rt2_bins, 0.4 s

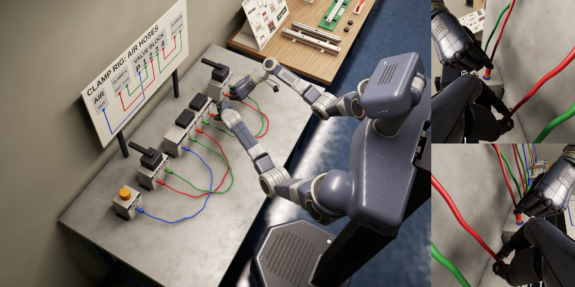R 640 -314 48, 67 1 -74, -1 100 0, 0, tips 15 37 125, 16 54 126, 7 44 64, -10 41 58, -21 41 52. L 641 -175 48, 66 2 -75, -2 100 0, 0, tips 15 -37 125, 16 -54 126, 7 -44 64, -10 -41 57, -21 -41 51. Base. Camera 151 768 1357, 27 -51 -82, -87 -49 2

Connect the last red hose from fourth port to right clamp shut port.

0 131 129 130 128 128 128 255 128 131 127 128 125 127 128 128 127 127 129 128 128 129 127 131 128 130 128 128 128 255 128 128 128 128 128 128 128 128 128 128 127 128 128 127 127 128 128 128
